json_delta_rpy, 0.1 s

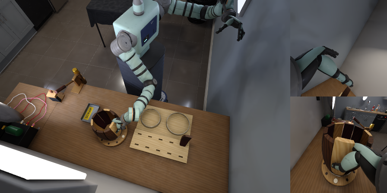R 236 -631 190, 9 -58 -81, -99 1 -12, 8, tips 13 27 104, 18 46 105, 3 48 105. L 540 -20 603, -4 -98 -22, -99 7 -15, 81, tips 13 10 103, 18 -89 104, 3 -89 105. Base. Camera 581 -717 1115, -31 37 -88, 82 57 -5

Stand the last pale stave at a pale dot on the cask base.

{"right": {"position": {"x": -0.1, "y": -0.1, "z": -3.4}, "grip": 0.00}}
